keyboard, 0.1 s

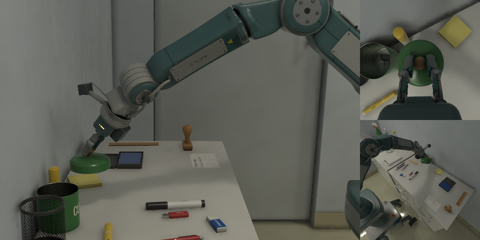R -198 344 1074, -58 77 26, 39 -2 92, 19. Base. Camera 482, 0 25 97, 100 -1 0

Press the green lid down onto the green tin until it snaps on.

> a6 s15 q1 x9
